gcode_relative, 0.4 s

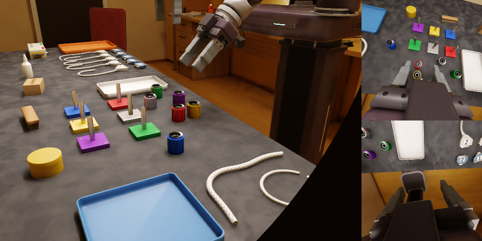R 395 -198 213, 0 0 -100, 0 -100 0, 94. L 527 118 145, 69 -10 -71, -14 -99 1, 56. Camera 980 721 328, -52 -75 -41, -82 57 0

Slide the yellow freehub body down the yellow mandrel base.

T1 G91 G1 X0.8 Y0.1 Z6.8
T2 G91 G1 X-7.9 Y2.3 Z0.2
